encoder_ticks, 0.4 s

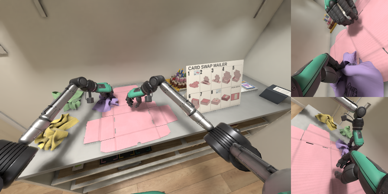R joints 54 18 -42 84 63 -71 -33, 560 12 63, 7 7 -99, 31 94 9, 15, tips 15 34 124, 21 62 125, 4 66 125, -12 66 122, -28 67 109. L joints 56 28 -35 68 64 -60 -59, 681 188 41, 34 9 -94, -41 91 -6, 0, tips 15 -47 122, 22 -56 127, 2 -51 125, -12 -47 122, -27 -49 109. Torso joints 230. Base. Head -6 33. Camera 151 -9 488, 75 -8 -66, -10 -99 1
2665,2254,1565,3004,2766,1240,1676,15,15,34,124,21,62,125,4,66,125,-12,66,122,-28,67,109,2687,2370,1652,2816,2781,1369,1376,0,15,-47,122,22,-56,127,2,-51,125,-12,-47,122,-27,-49,109,230,0,0,2048,1982,2425

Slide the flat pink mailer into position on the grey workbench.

2655,2198,1559,2990,2588,1347,1886,4,15,39,124,21,55,125,4,60,125,-12,57,122,-28,58,109,2685,2371,1652,2818,2781,1370,1377,0,18,-60,116,19,-37,120,5,-44,122,-13,-47,122,-27,-49,109,230,0,0,2048,1983,2425
